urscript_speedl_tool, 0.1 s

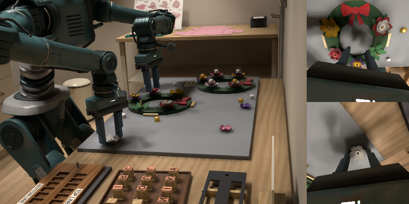R -147 422 1085, 0 100 0, -69 0 -72, 50. L -28 373 1402, 6 100 -3, -49 1 -87, 44. Base. Camera 453, -2 29 96, 100 7 0

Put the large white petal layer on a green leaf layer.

speedl(in_tool([-0.027, -0.049, -0.103, 0.00, 0.00, -0.18]), a=5) # right
rq_move(142) # right
speedl(in_tool([0.213, -0.039, 0.035, 0.04, 0.20, -0.16]), a=5) # left
rq_move(154) # left
set_base([0.000, 0.000, 0.00])
